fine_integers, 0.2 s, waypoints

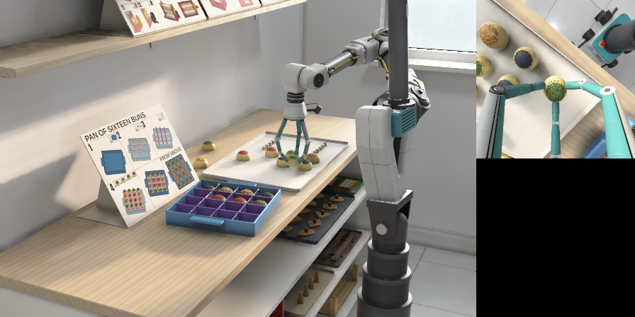R 432 -197 74, 0 0 -100, -25 97 0, 41, tips 0 -29 199, 23 13 199, -22 13 200. Base. Camera -609 1709 821, 53 -79 -33, -83 -55 0
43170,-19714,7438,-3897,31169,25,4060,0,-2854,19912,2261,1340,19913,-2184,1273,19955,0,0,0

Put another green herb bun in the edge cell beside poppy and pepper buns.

46506,-10287,8438,-3778,31231,-91,2663,0,-2387,19820,1475,942,19721,-1398,799,19741,-51,-7,-2
